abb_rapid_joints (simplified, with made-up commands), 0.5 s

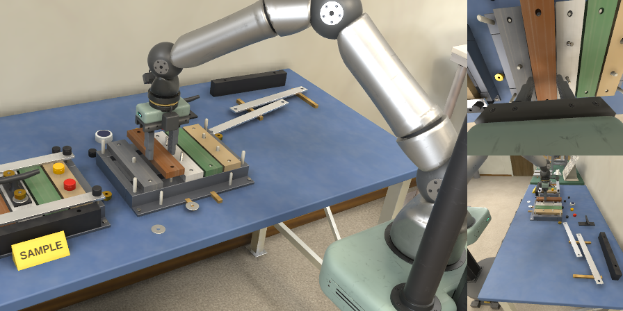R joints -23 44 19 81 -16 57 45, 536 346 865, 1 0 -100, 0 -100 0, 46. Torso joints 452. Base. Camera -492 926 1592, 68 -52 -52, -55 -83 11
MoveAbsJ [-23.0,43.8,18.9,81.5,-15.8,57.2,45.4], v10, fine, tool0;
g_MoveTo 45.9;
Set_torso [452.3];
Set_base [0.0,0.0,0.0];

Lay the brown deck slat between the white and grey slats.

MoveAbsJ [-23.1,44.1,18.7,81.7,-15.8,56.6,45.9], v10, fine, tool0;
g_MoveTo 32.9;
